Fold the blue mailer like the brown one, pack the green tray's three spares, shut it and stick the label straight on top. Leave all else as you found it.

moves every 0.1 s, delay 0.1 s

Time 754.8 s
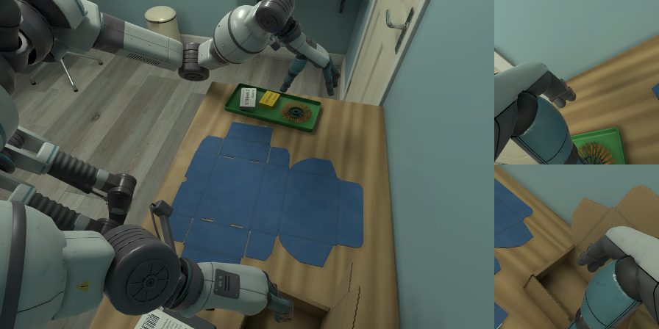C551 R496643287500600499600500496119t521486652i530630654m506630655e379525255 L544644441500600500400500505119t521513652i530370654m506370654e449661501

hold
R500498500e497503496 L500497500
R500492500e493508489 L500491500e500495496
R500484500e490508484 L500484500e499489493
R500478500500500499500e490503485 L500477499500500499500e499483493
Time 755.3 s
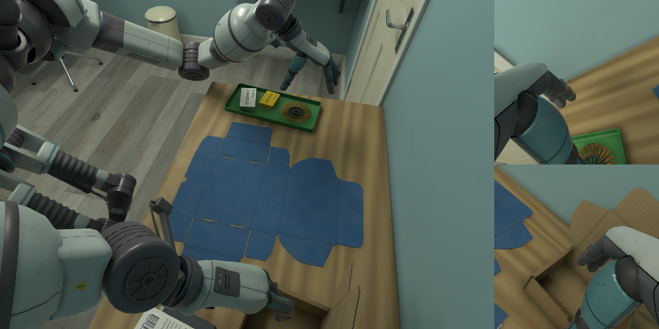C551 R496640287500600499600500496119t521486652i530630654m506630655e376527252 L544641442500600500400500505119t521513652i530370654m506370654e449659499

R500473500e489499487 L500473500e500479493
R500472500e490496489 L500473500e501478494
R500475500e493493492 L500475500e500478495
R500479500e496491494 L500478500e499479496
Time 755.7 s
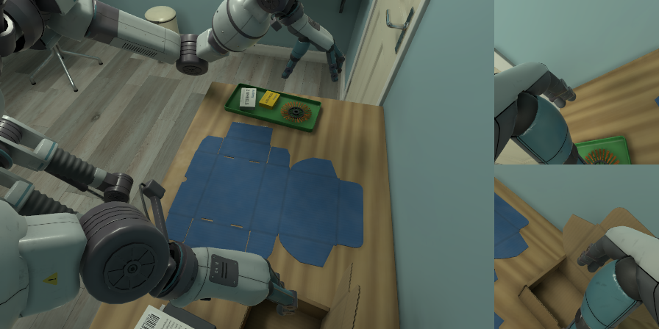C551 R496628286501600499600499495119t521486652i530630654m506630655e372525247 L544629441501600500400501505119t521513652i530370654m506370654e449650497

R501479500e497490495 L500478500e498479497
R500478500e497489495 L500478500e498479497
R500478501e497488496 L500478500e497479497
R500479501e497487496 L500479500e496479497
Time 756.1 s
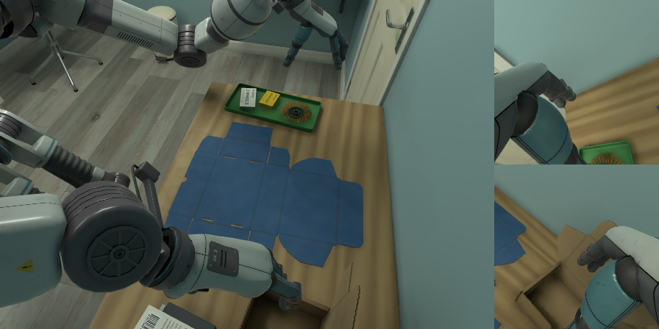C551 R496619287501600499600499495119t521486652i530630654m506630655e371521245 L544619441501600500400501505119t521513652i530370654m506370654e448640495

R500479500e497486496 L500479501e496478497
R500479500e497485497 L500480500e495478497
R500481499e498485498 L500481500e494479497
R500482500e499485498 L500482500e493479496
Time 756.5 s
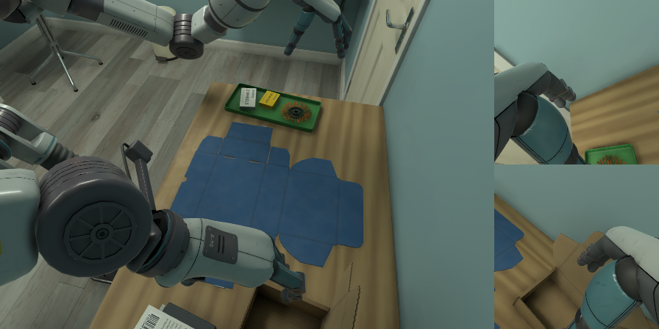C551 R496610286501600499600499495119t521486652i530630654m506630655e370515244 L544610442501600500400501505119t521513652i530370654m506370654e447631494

R500487500e501485498 L500488500e490481496
Re503489499 L500496499e490487496
R500503500500500501500 L500504500500500501500e493497496
Re501504498 L500506500
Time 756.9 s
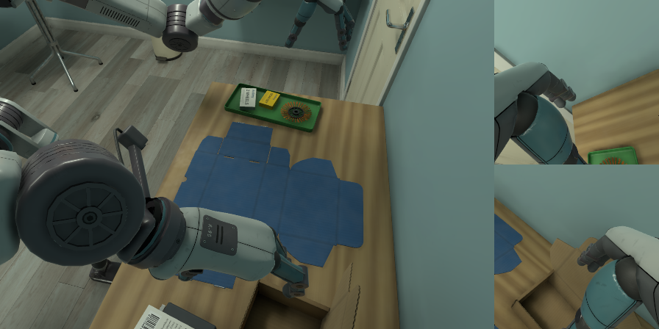C551 R496607286500600499600500495119t521486652i530630654m506630655e372510244 L544608441501600500400501505119t521513652i530370654m506370654e443625492

hold
hold
hold
B498500499
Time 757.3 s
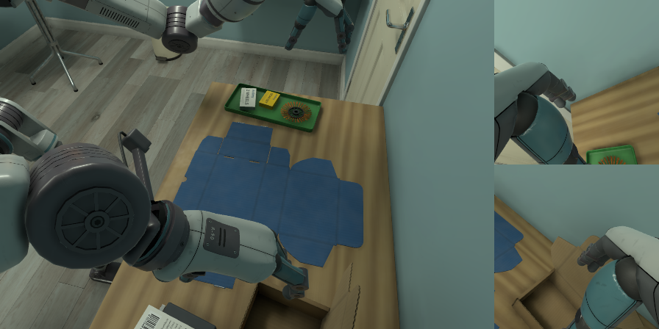C551 R496607286500600499600500495119t521486652i530630654m506630655e371511243 L544608441500600500400500505119t521513652i530370654m506370654e443626492

R500499500 B490502495
B477504489
B463506481
B451509475
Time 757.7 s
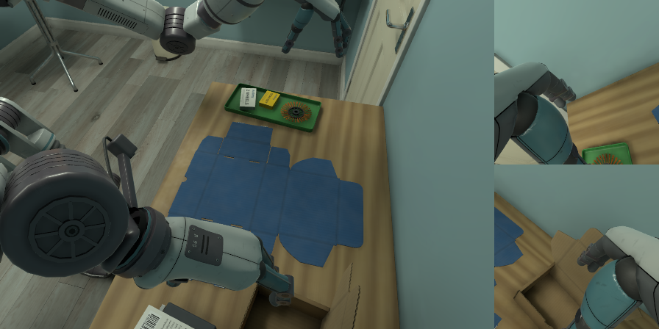C551 R486609283499600499600501492119t521486652i530630654m506630655e358511244 L539610437499600500400499508119t521513652i530370654m506370654e437626490

B443511471
B439511470
B440511470
B445510472
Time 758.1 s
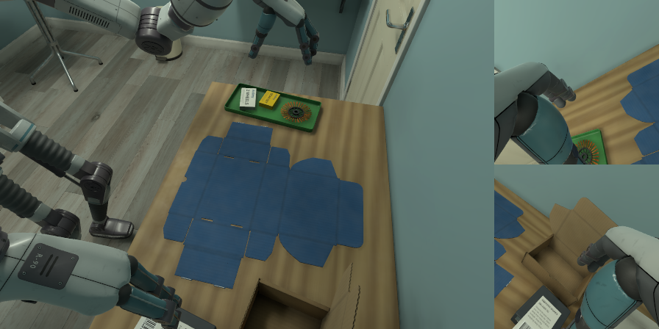C551 R447607277500600499599500484119t521486652i530630654m506630655e319511249 L513608425500600500401501517119t521513652i530370654m506370654e420626487

B453509476
B464507482
B477504488
hold
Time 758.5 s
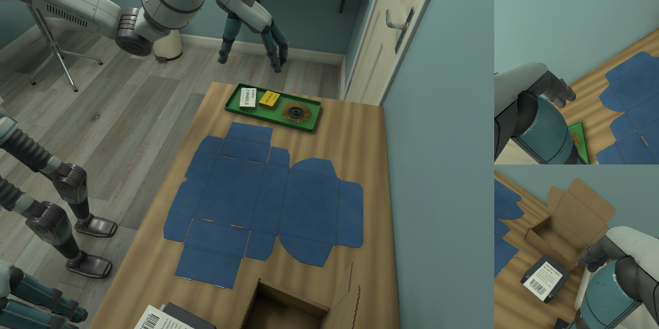C551 R423606275501600499598499478119t521486652i530630654m506630655e294511254 L497607419501600499403501522119t521514652i530370654m506370654e408626486

hold
hold
hold
hold
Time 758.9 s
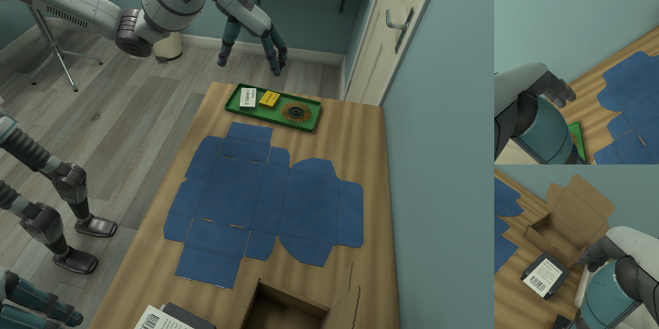C551 R425608274499600499598500478119t521486652i530630654m506630655e294511254 L500609418500600500403500522119t521513652i530370654m506370654e408626486

hold
hold
hold
hold
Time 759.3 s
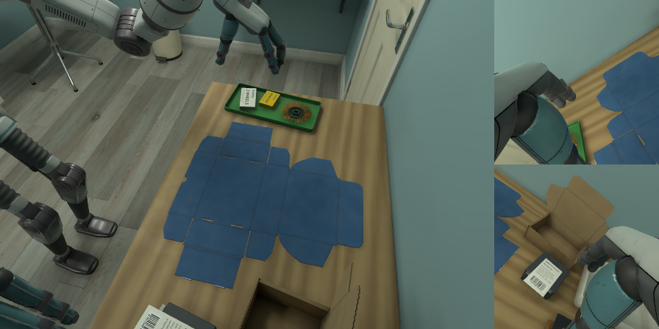C551 R424607275500600499598500478119t521486652i530630654m506630655e294511254 L499608419500600499403501522119t521514652i530370654m506370654e408626486

hold
hold
hold
R499500499 L499500500
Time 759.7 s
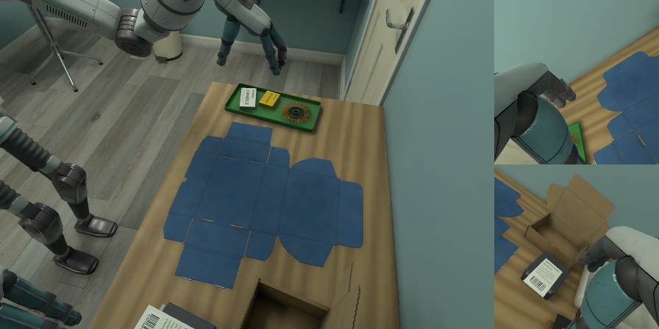C551 R424607275500600499598500478119t521486652i530630654m506630655e294511254 L499608419500600500403500522119t521514652i530370654m506370654e408626486

R499500497
R499499494500501499500
R498498492
R496498491500501499500
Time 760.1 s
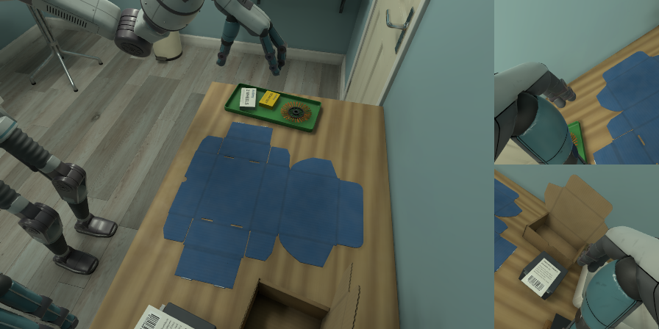C551 R424607273501600499597499477119t521486652i530630654m506630655e292512253 L499609419500600499403500522119t521514652i530370654m506370654e408626486

R495498489500502499500
R496498487500502498500
R495498486500502498500
R494498485500502498500
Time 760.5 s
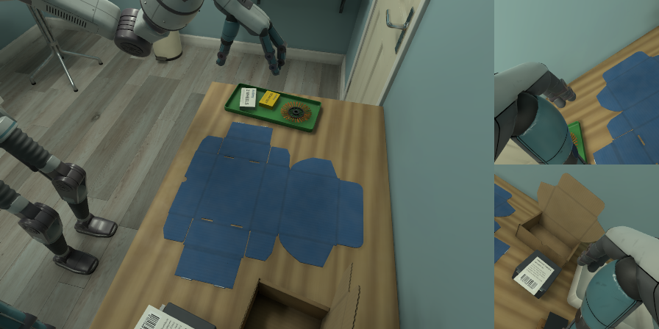C551 R422606267503600499597497474119t521486652i530630654m506630655e287516252 L499608419500600499403500522119t521514652i530370654m506370654e408626486

R494499484500502498500e486510497
R494500483501502498500
R494500483501502498500
R494501484501502498500
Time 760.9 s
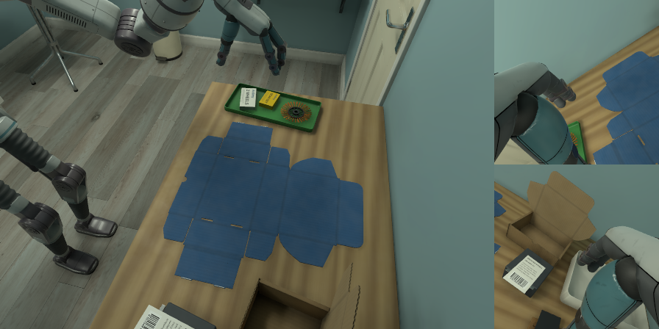C551 R419605260506600500596494471119t521486652i530630654m506630655e280522250 L499608419500600499403500522119t521514652i530370654m506370654e408626486

R494502485501502497500
R494504485501502497500e485523496
R495505486501502497500e486525496
R497506488501502497500e488527496
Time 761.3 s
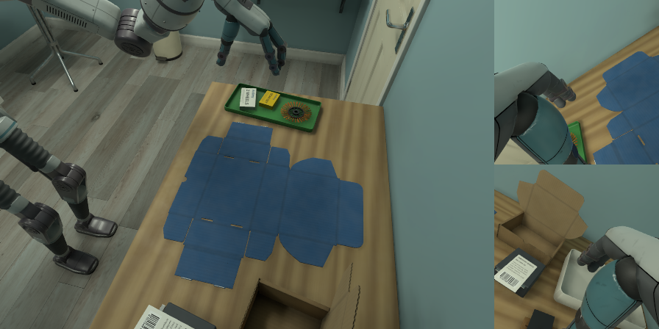C551 R417607254511599502594491469119t521486652i530630654m506630655e274531248 L499609419500600499403500522119t521514652i530370654m506370654e408626486

R499506490502501497500e490529496
R500509493502500498500e492531496
R502510495502500497500e496530497
R505511498502500497500e497533497
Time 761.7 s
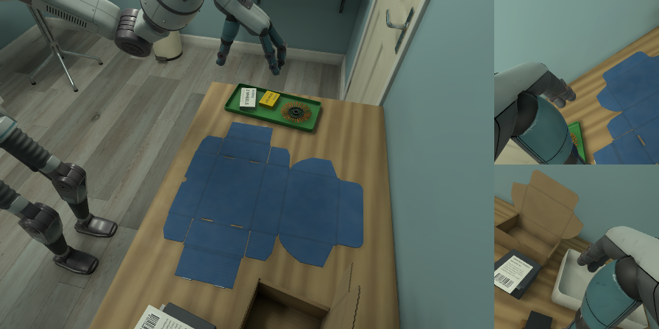C551 R417610250515599505594488467119t521486652i530630654m506630655e270544247 L499608419500600499403500522119t521514652i530370654m506370654e408626486

R507511501502499497500e500533499
R510510504502498497500e503534498
R513512507502497497500e505534500
R516510510502497497500e509532499
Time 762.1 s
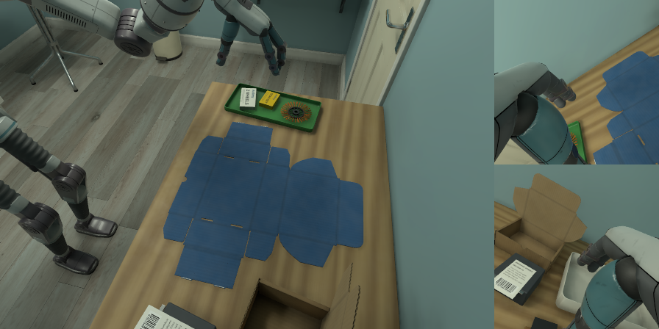C551 R421615252519598508594485469119t521486652i530630654m506630655e271558246 L499608419500600500403500522119t521514652i530370654m506370654e408626486

R519508513501497497500e514533500
R520510517501496497500e515531500
R523506519501495496500e518528501
R524507523502495497500e522528502
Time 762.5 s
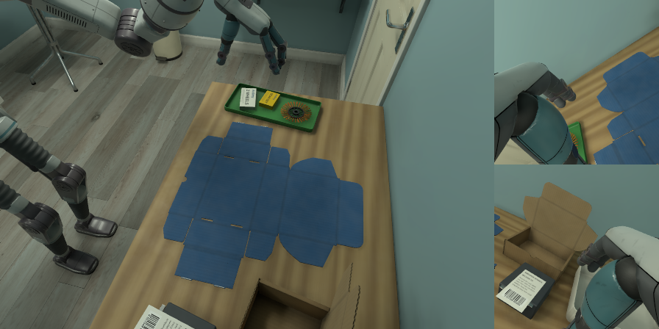C551 R429619259522597512595481474119t521486652i530630654m506630655e278572246 L499609419500600500403500522119t521514652i530370654m506370654e408626486

R527501525501494497500e526526503
R528502527500494497500e527523503
R529501529499494497500e528520503
R529497531499493496500e529517504
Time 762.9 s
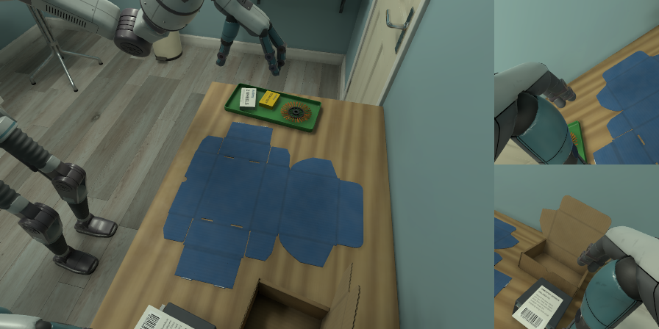C551 R441620270525596514596477483119t521486652i530630654m506630655e290582247 L499609419500600500403500522119t521514652i530370654m506370654e408626486

R529495533499493497500e531515505
R528494533499493497500e532512505
R528492533498493497500e532509505
R527492534498493497500e532508506
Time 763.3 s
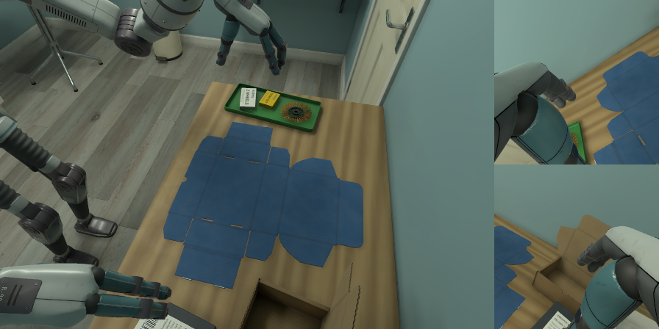C551 R453618284527595515596473493119t521486652i530630654m506630655e303587250 L499609419500600500403500522119t521514652i530370654m506370654e408626486

R526488534498493497500e532505507
R524488533497493497500e531502507
R522488532497493498500e530500507
R521488531497494498500e529499507
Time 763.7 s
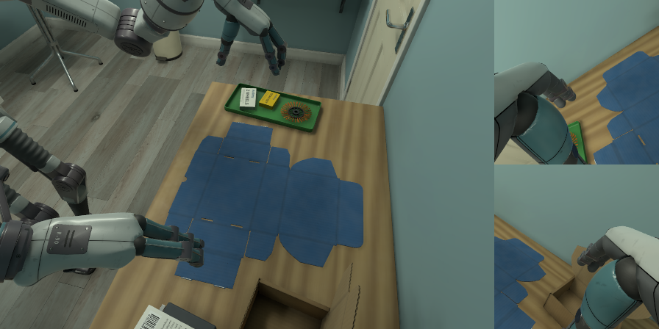C551 R464613298529595515595470504119t521486652i530630654m506630655e317588253 L499608419500600500403500522119t521514652i530370654m506370654e408626486

R519487530497494497500e527498507
R517488529497494498500e525497506
R516487527497495498500e524495506
R514488525497495498500e521494506
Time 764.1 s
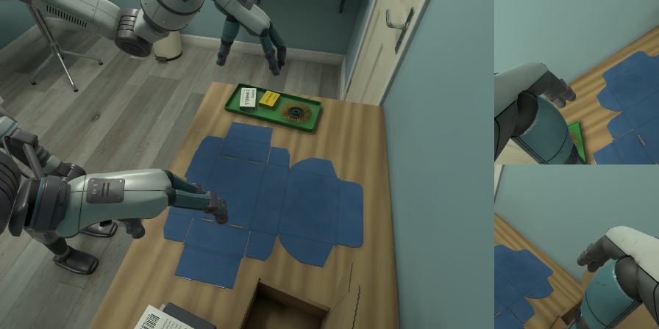C551 R472608310531594513594468514119t521486652i530630654m506630655e328587255 L499609419500600500403500522119t521514652i530370654m506370654e408626486

R512488522497496498500e519494506
R511490520497496498500e518495506
R509491518498496499500e515495505 L500501500
R508491516498497499500e513495505
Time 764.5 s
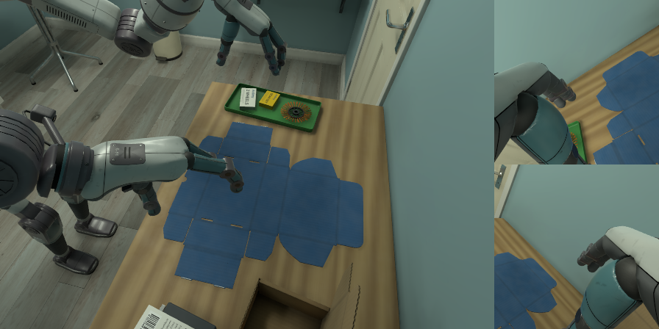C551 R477603319532594511592467521119t521486652i530630654m506630655e336585258 L499609419500600500403500522119t521514652i530370654m506370654e408626486

R507493513498498499500e511496504
R505495510498498499500e508497503
R503497507e506498502
R502496504499499499500
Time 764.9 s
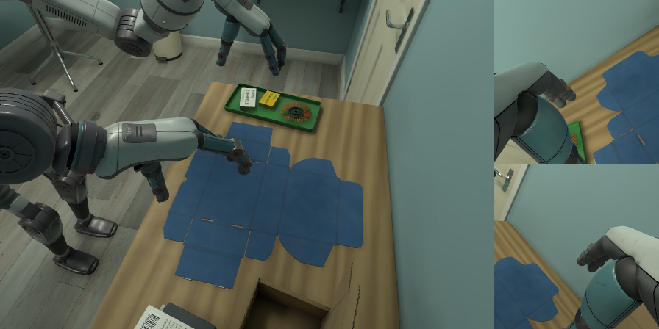C551 R479601324533594509591466524119t521486652i530630654m506630655e340583259 L499608419500600500403501522119t521514652i530370654m506370654e408626486

R501499502
hold
hold
hold
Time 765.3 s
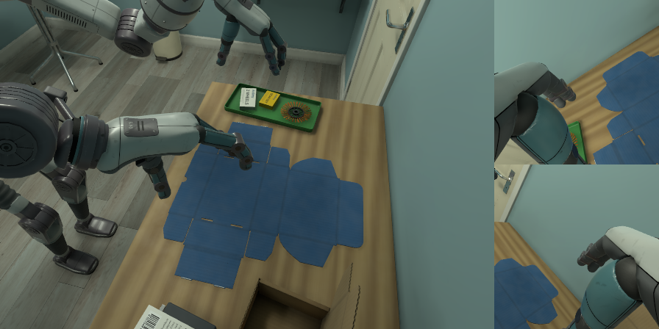C551 R480600324533594509591466525119t521486652i530630654m506630655e340583260 L499608419500600500403500522119t521514652i530370654m506370654e408626486

R516515501501503499500 L515513493498502495500
R532530503501505497500 L529525487497504491500
R541541504501506496500 L536535484497505489500
R542539503500507496500 L538532484496504488500
